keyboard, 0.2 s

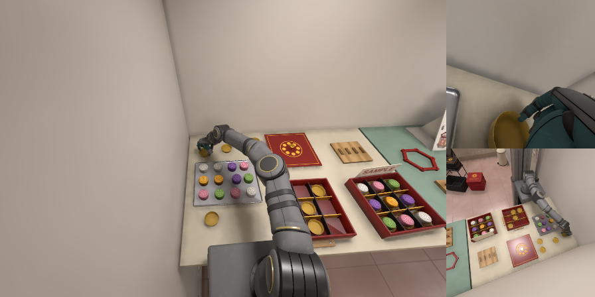R -98 714 629, 0 100 0, -81 0 59, 32, tips 13 9 104, 13 71 106, 5 36 60. Base. Head -5 48. Camera 732, 0 74 67, 100 0 0

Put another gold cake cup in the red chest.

> d12 r27 s8 x15 thumb -1 -6 2 index -1 6 2 middle 0 0 -3
